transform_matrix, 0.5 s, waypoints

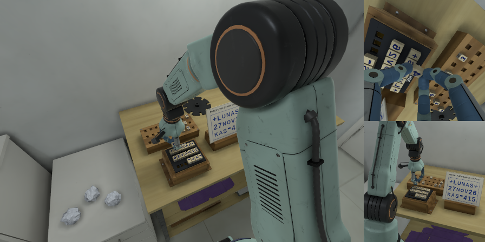R 455 40 132, 10 0 -99, 99 1 10, 12, tips 0 -30 146, 6 2 147, -6 2 147. Base. Camera 46 178 705, 63 -28 -73, -41 -91 0
matrix: -0.008 0.995 0.102 0.455 1.000 0.008 0.000 0.040 0.000 0.102 -0.995 0.132; gripper: 0.012; thumb: 0.000 -0.030 0.146; index: 0.006 0.002 0.147; middle: -0.006 0.002 0.147
base: 0.000 0.000 0.000

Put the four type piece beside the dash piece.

matrix: -0.007 0.995 0.095 0.377 1.000 0.008 -0.001 0.023 -0.001 0.095 -0.995 0.120; gripper: 0.009; thumb: 0.000 -0.022 0.144; index: -0.007 -0.004 0.140; middle: 0.007 -0.004 0.140
